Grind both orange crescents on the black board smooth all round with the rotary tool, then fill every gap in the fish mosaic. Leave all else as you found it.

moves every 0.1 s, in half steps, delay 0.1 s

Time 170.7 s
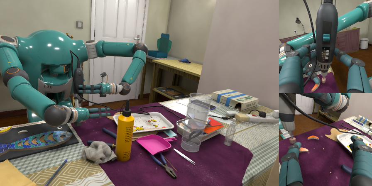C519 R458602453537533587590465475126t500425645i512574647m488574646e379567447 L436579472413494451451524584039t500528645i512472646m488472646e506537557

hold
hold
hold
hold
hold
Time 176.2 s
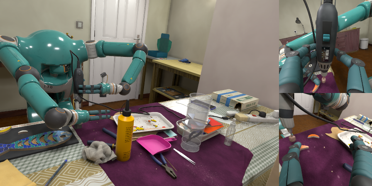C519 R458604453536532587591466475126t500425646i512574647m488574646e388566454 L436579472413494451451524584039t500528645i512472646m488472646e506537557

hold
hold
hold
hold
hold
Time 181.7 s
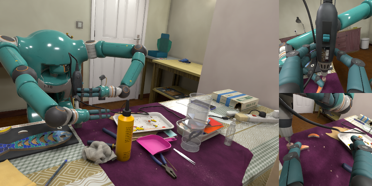C519 R458604453536534587591465477126t500425646i512574647m488574646e386566452 L435581467413494451451523584039t500528645i512472646m488472646e504539552

Rt500492496
hold
L501500496
hold
hold
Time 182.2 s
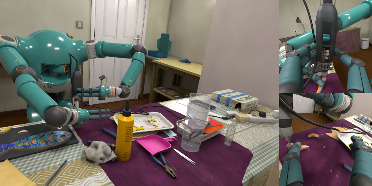C519 R458604453536534587591465477126t500425646i512574647m488574646e386566452 L435581466413494451451523584039t500528645i512472646m488472646e504539552

L499498498
Rt500492496
L499500496
L501500496
hold
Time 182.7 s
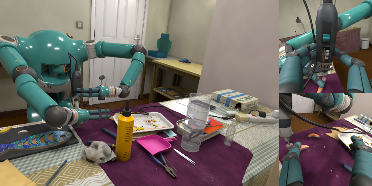C519 R458604453536534587591465477126t500425646i512574647m488574646e386566452 L435581466413494451451524584039t500528645i512472646m488472646e504539552

Rt500492496 L501498497
hold
L499500496
L499500496
hold
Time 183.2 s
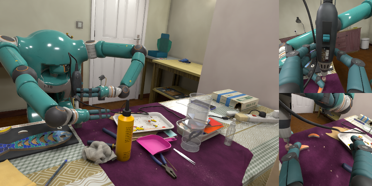C519 R458604453536534587591465477126t500425645i512574647m488574646e386566452 L435581466413494451451524584039t500528645i512472646m488472646e504540551

L501498497
L501498496
hold
hold
L499500498
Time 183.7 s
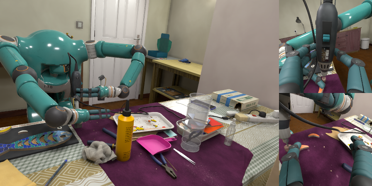C519 R458604453536534587591465477126t500425645i512574647m488574646e386566452 L435581465413494451451524584039t500528645i512472646m488472646e504540551

L499500496
hold
hold
L501500497
hold
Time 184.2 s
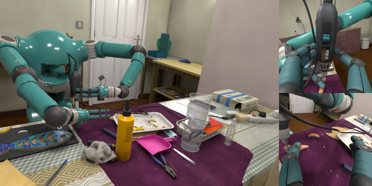C519 R458604453536534587591465477126t500424645i512574647m488574646e386566452 L434581465413494451451524584039t500528645i512472646m488472646e504540551

Rt500493497 L501498496
hold
hold
hold
hold
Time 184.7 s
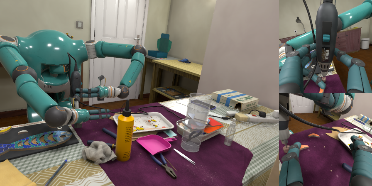C519 R458604452536534587591465477126t500424645i512574647m488574646e386566452 L434581465413494451451523584039t500528645i512472646m488472646e504540550

hold
Rt500494497 L501500497
hold
hold
hold
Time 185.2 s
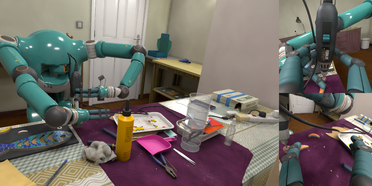C519 R458604452535534587591465477126t500424645i512574647m488574646e386566452 L434581464413494451451524584039t500528645i512472646m488472646e504540550

hold
hold
hold
Rt500494498 L503500501
L505500503
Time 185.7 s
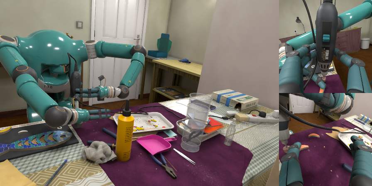C519 R458604453535534587591465477126t500425645i512574647m488574646e386566452 L434581464413494451451523584039t500528645i512472646m488472646e504540550

hold
hold
L501500497
Rt500494497
hold
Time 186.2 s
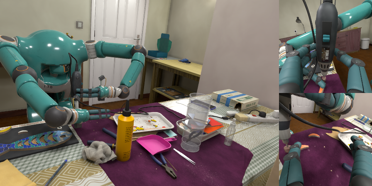C519 R458604452535534587591465477126t500425646i512574647m488574646e386566452 L435581465413494451451523584039t500528645i512472646m488472646e504540551

L501498496
hold
Rt500494497
L501500497
hold
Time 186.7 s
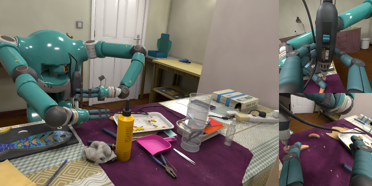C519 R458604452535534587591465477126t500425646i512574647m488574646e386566452 L435581464413493451451523584039t500528645i512472646m488472646e504540550

Rt500494497 L501500496
hold
hold
Rt500494497 L499498498
hold
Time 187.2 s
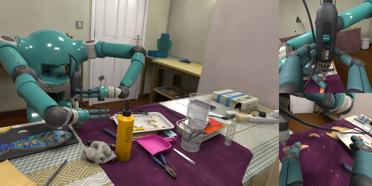C519 R458604452535534587591465477126t500425645i512574647m488574646e386566452 L435581464413493451451523584039t500528645i512472646m488472646e504540550

L501498496
hold
hold
L501500497
hold
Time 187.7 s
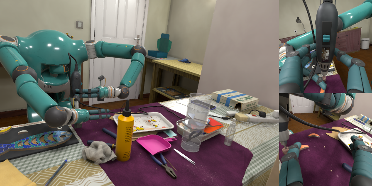C519 R458604452535534587591465477126t500425645i512574647m488574646e386566452 L434581464413493451451523584039t500528645i512472646m488472646e504540550

L499500496
hold
hold
hold
L501498497
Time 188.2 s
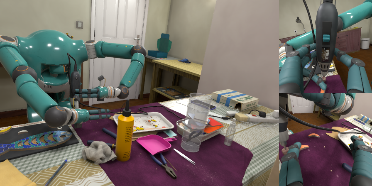C519 R458604452535534587591465477126t500425645i512574647m488574646e386566452 L434581463413494451451523584039t500528645i512472646m488472646e504540549

L501498496
hold
L501500496
hold
Rt500494498
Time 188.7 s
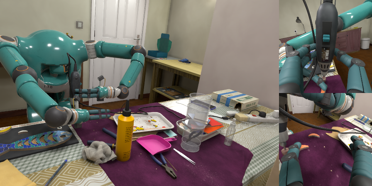C519 R458604452535534587591465477126t500425645i512574647m488574646e386566452 L434581463413494451451524584039t500528645i512472646m488472646e503540549

L501498497
hold
L501500496
hold
hold
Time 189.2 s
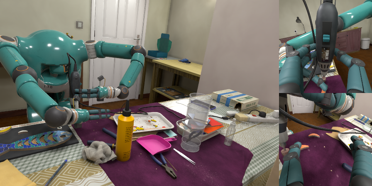C519 R458604452535534587591465477126t500425646i512574647m488574646e386566452 L434581462413494451451524584039t500528645i512472646m488472646e503540549

L501498497
hold
hold
hold
hold
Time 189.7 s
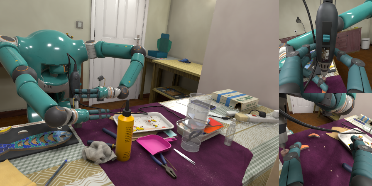C519 R458604452535534587591465477126t500425646i512574647m488574646e386566452 L434581462413494451451523584039t500528645i512472646m488472646e503540548

hold
Rt500494497
hold
hold
Rt500494496
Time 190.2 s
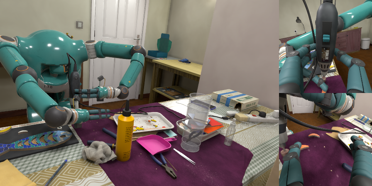C519 R458604452535534587591465477126t500425646i512574647m488574646e386566452 L434581462413494451451523584039t500528645i512472646m488472646e503540548

L501500497
hold
hold
Rt500494498 L501498496
hold
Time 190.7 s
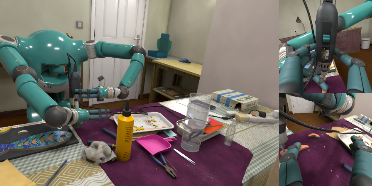C519 R458604453535534587591465477126t500425644i512574647m488574646e386566452 L434581462413494451451523584039t500528645i512472646m488472646e503540548

hold
L501500497
hold
L501500497
hold
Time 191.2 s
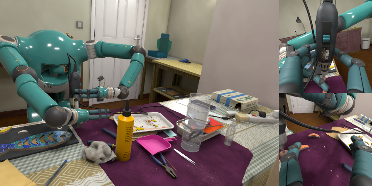C519 R458604452535534587591465477126t500425645i512574647m488574646e386566452 L434581462413494451451524584039t500528645i512472646m488472646e503540548

Rt500495498 L501500496
hold
Rt500496499 L501498496
L503498497
hold
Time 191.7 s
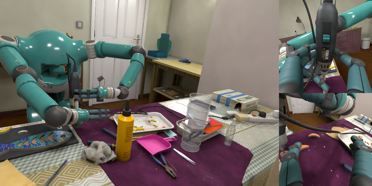C519 R458604452535534587591465477126t500425645i512574647m488574646e386566452 L434581461413494451451524584039t500528645i512472646m488472646e503541548

L503500497
hold
R501522497 L501500497
L501500497
Rt500494497
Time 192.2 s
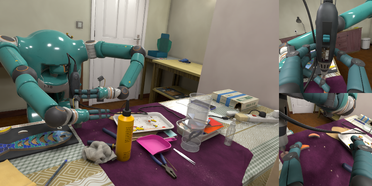C519 R458604452535534587591465477126t500426646i512574647m488574646e385566452 L434581461413494451451524584039t500528645i512472646m488472646e503541547

L503498497
hold
Rt500493497
L501500497
hold
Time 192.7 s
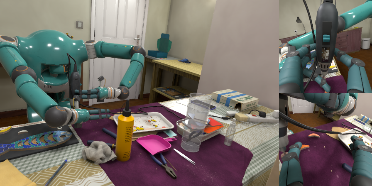C519 R458604453535534587591465477126t500426646i512574647m488574646e385566452 L435581460413494451451524584039t500528645i512472646m488472646e503541547

L501500497
hold
hold
hold
hold
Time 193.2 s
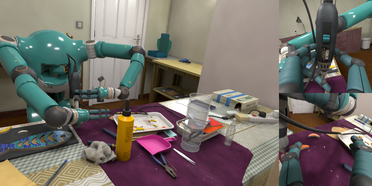C519 R458604453535534587591465477126t500426646i512574647m488574646e385566452 L435581460413494451451524584039t500528645i512472646m488472646e503541547

hold
L501498497
L496498495
L489500493
L487500492
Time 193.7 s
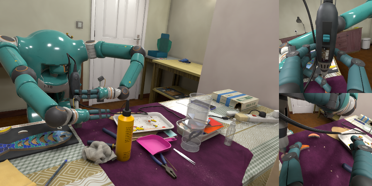C519 R458604453535534587591465477126t500426646i512574647m488574646e385566452 L434581460413494451451524584039t500528645i512472646m488472646e503541547

L489500491
L492498494
hold
hold
hold
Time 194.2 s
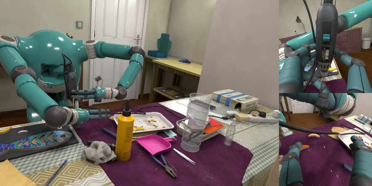C519 R458604453535534587591465477126t500426646i512574647m488574646e385566452 L432581458413494451451524584039t500528645i512472646m488472646e502541545

hold
hold
hold
hold
hold
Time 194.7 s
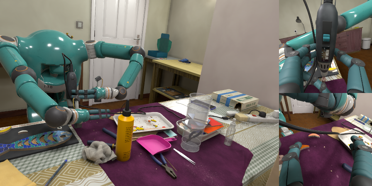C519 R458604453535534587591465477126t500426646i512574647m488574646e385566452 L432581458413494451451524584039t500528645i512472646m488472646e502541545

hold
hold
hold
hold
hold
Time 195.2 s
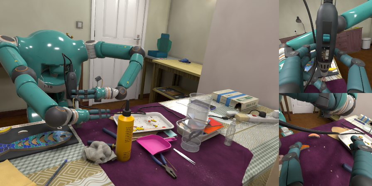C519 R458604453535534587591465477126t500426646i512574647m488574646e385566452 L432581458413494451451524584039t500528645i512472646m488472646e502541545

hold
R501518497 L500494500
R501514497 L499490503
R501508497 L494488508
R502500499 L491488516501500497500
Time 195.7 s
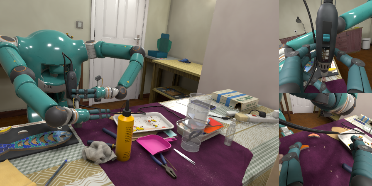C519 R458604453535535587591464477126t500425646i512574647m488574646e384566451 L432580459413494451451524584039t500528645i512472646m488472646e502541546

R503492501 L488490521e506480517
R502486499498502494500e472500480 L489494523501500497500e503482516
R495478491501508496500t500499500e454504471 L493498523503498497500
R490472482502516499500t500504502e433512463 L499494522
R480492473504526501500t500505502e416528456 L505500522501500497500
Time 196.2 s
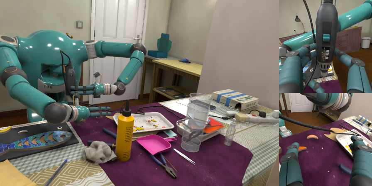C519 R458600452538535586589462476126t500420643i512574647m488574646e376567445 L429578464413497450451524584039t500528645i512472646m488472646e503537550

R479506469505528503500e417526466 L511498520501500496500
R484514478504520501500e448520482 L517500520
R496512493e482510496 L519498519501500497500
L518500515
L512500511501500497500
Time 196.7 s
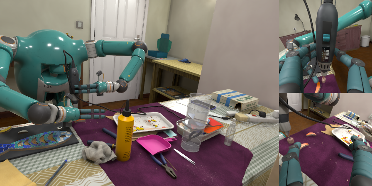C519 R455601446552533579584464459126t500425645i512574647m488574646e361572438 L433578469413500450451524584039t500528645i512472646m488472646e505534556

L506498506
L503498501
hold
hold
hold
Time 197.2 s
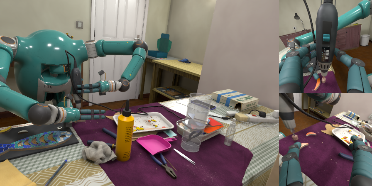C519 R455601446552533579584464459126t500425645i512574647m488574646e361572438 L435578471413501450452524584039t500528645i512472646m488472646e505533558

hold
L498498501
hold
hold
hold
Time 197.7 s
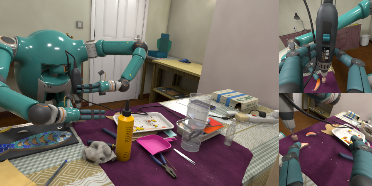C519 R455601446552533579584464459126t500425645i512574647m488574646e361572438 L434578471413501450452524584039t500528645i512472646m488472646e505534558

hold
hold
hold
hold
hold
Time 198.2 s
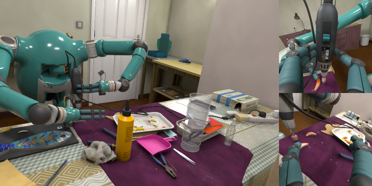C519 R455601447552533579584464459126t500425645i512574647m488574646e361572438 L434578471413501450452524584039t500528645i512472646m488472646e505534558

hold
hold
hold
hold
hold
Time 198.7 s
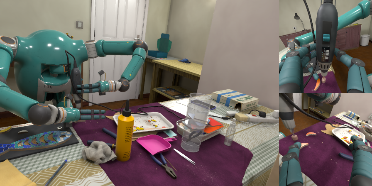C519 R455601447552533579584464459126t500425645i512574647m488574646e361572438 L434578471414501450452524584039t500528645i512472646m488472646e505534558

hold
hold
hold
hold
hold
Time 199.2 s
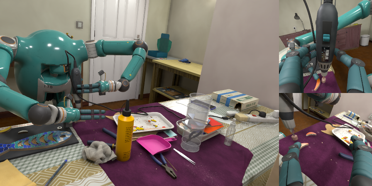C519 R455601447552533579584464459126t500425645i512574647m488574646e361572438 L434578471413501450452524584039t500528645i512472646m488472646e505534558

hold
hold
hold
hold
hold
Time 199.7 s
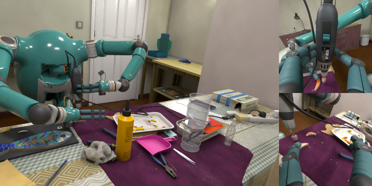C519 R455601447552533579584464459126t500425645i512574647m488574646e361572438 L434578471413501450452524584039t500528645i512472646m488472646e505534558

hold
hold
hold
hold
hold
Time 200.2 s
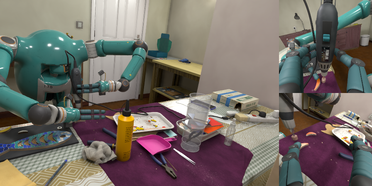C519 R455601447552533579584464459126t500425645i512574647m488574646e361572438 L434578471413501450452524584039t500528645i512472646m488472646e505534558

hold
hold
hold
hold
R499504503
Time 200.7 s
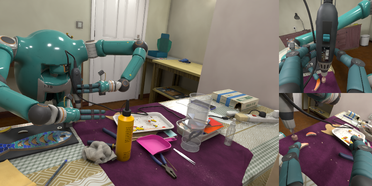C519 R455601447552533579584464459126t500425645i512574647m488574646e361572438 L434578471413501450452524584039t500528645i512472646m488472646e505534558

R497508503
R497512503
R498514501
R500514500
R499518498
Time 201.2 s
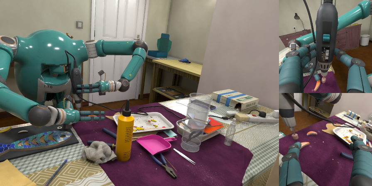C519 R454603447552532579584464459126t500425645i512574647m488574646e360573438 L434578471413501450452524584039t500528645i512472646m488472646e505534558

R501522497498500501500 L500498500
R501526496
R499528496t500497499
R499530496t500496499
Rt500494498
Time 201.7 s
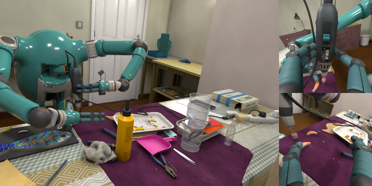C519 R455604447551532580585467458126t500428647i512574647m488574646e363573439 L434578471413501450452524584039t500528645i512472646m488472646e505533558

hold
Rt500493497
Rt500492497
Rt500491496
hold
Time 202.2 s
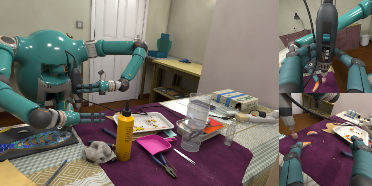C519 R455604447551531580585469458126t500428647i512574647m488574646e364573440 L434578471413501450452524584039t500528645i512472646m488472646e505534558

Rt500491496
hold
Rt500492496
hold
hold
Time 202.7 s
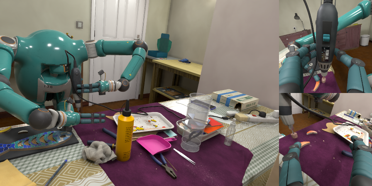C519 R455605446551532580585469458126t500424645i512574647m488574646e364573440 L434578471414501450452524584039t500528645i512472646m488472646e505534558

Rt500494497
hold
hold
Rt500495498
hold
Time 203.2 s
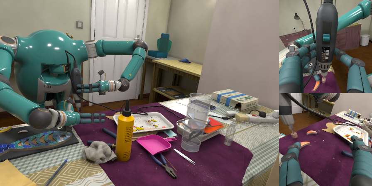C519 R455604447551532580585468458126t500424645i512574647m488574646e363573440 L434578471413501450452524584039t500528645i512472646m488472646e505533558

hold
hold
Rt500495498
hold
hold
